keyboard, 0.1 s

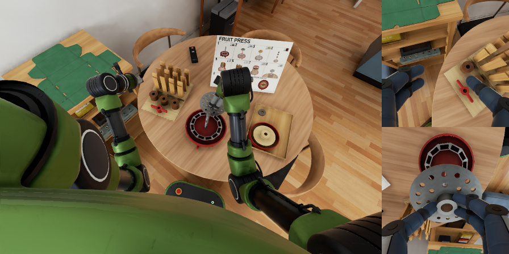R 101 579 395, -22 97 10, -40 0 -92, 23, tips 0 -20 145, 12 20 146, -12 20 146. L -289 620 500, -27 82 50, 88 0 47, 65, tips 0 41 145, 12 -41 147, -12 -41 147. Base. Camera 1619, 0 91 43, 100 0 0

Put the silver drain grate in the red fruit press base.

R> a1 f7 x15
